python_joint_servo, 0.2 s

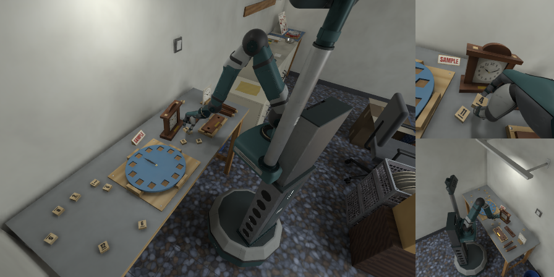R joints -31 29 137 -28 34, 440 269 93, -3 37 -93, 100 9 0, 14, tips 15 25 124, 16 65 125, 7 44 63. Torso joints 650. Base. Camera -317 734 847, 56 -47 -68, -57 -81 9
arm.servo_j([-0.547, 0.499, 2.384, -0.481, 0.592])
arm.gripper.move(0.014)
arm.move_thumb(0.015, 0.025, 0.124)
arm.move_index(0.016, 0.065, 0.125)
arm.move_middle(0.007, 0.044, 0.063)
torso.move(0.650)
base.move(0.000, 0.000, 0.000)

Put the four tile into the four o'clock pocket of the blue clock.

arm.servo_j([-0.688, 0.494, 2.407, -0.502, 0.614])
arm.gripper.move(0.000)
arm.move_thumb(0.016, 0.035, 0.122)
arm.move_index(0.017, 0.057, 0.123)
arm.move_middle(0.007, 0.044, 0.064)
